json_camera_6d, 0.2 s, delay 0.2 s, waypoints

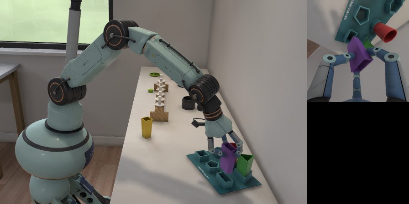R 255 171 1009, 39 84 38, 86 -48 17, 42, tips 0 -17 143, 31 15 146, -32 14 146. Base. Camera 673, 3 -93 -38
{"arm": {"position": [0.255, 0.171, 1.009], "rotation": [-0.328, -0.258, 0.909, 0.861, -0.479, 0.174], "gripper": 0.042, "thumb": [0.000, -0.017, 0.143], "index": [0.031, 0.015, 0.146], "middle": [-0.032, 0.014, 0.146]}, "base": [0.000, 0.000, 0.000]}

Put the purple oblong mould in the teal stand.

{"arm": {"position": [0.254, 0.195, 1.019], "rotation": [-0.334, -0.251, 0.908, 0.854, -0.488, 0.180], "gripper": 0.027, "thumb": [0.000, -0.012, 0.142], "index": [0.012, 0.011, 0.140], "middle": [-0.013, 0.009, 0.140]}, "base": [0.000, 0.000, -0.001]}
